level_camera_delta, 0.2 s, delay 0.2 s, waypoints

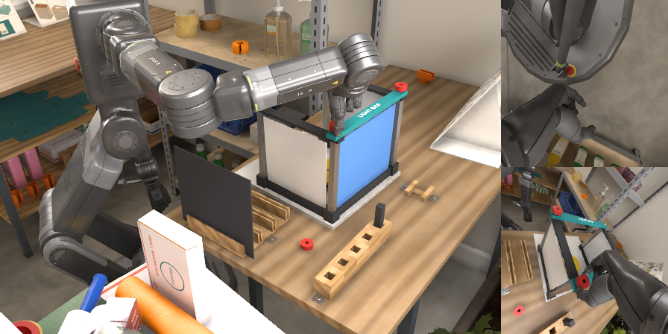R 156 559 977, 0 100 2, -1 -2 100, 12, tips 14 28 124, 15 66 125, 6 43 66, -9 40 59, -21 39 53. L -419 1240 1624, -10 68 73, -30 -72 63, 27, tips 15 -17 124, 15 -76 126, 7 -44 74, -10 -40 66, -21 -39 59. Base. Camera 1629, -3 56 83, 100 5 0

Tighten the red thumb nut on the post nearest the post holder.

R499500499500599499488t502512497i502490497m500500497r500501499l500501499 L500500500500500500499t500500500i500501500m500500500r500500499l500500500 B500500500
